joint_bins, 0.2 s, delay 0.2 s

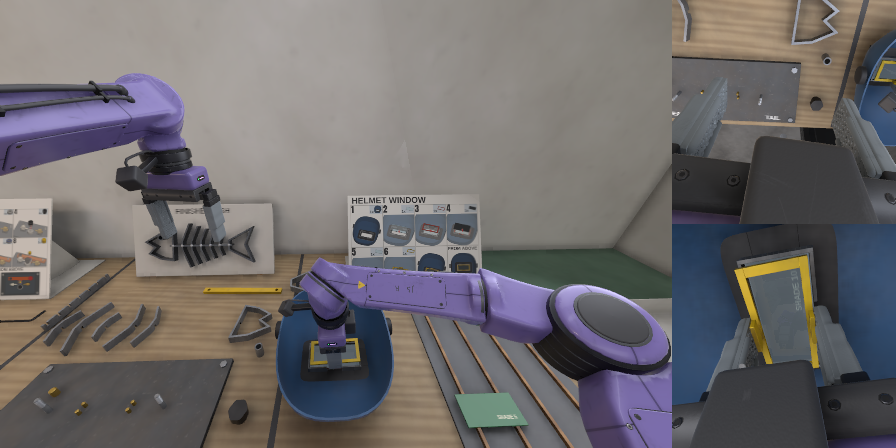R joints 109 10 81 94 70 102 -49, 447 46 33, 9 -4 -99, -99 -15 -9, 50. L joints 169 16 6 76 21 -115 40, 485 324 294, 0 0 -100, 0 -100 0, 94. Torso joints 593. Base. Camera 141 10 511, 88 9 -47, 11 -99 0

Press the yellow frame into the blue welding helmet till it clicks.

128 128 128 129 128 128 129 109 128 128 128 128 128 128 128 255 128 128 128 128
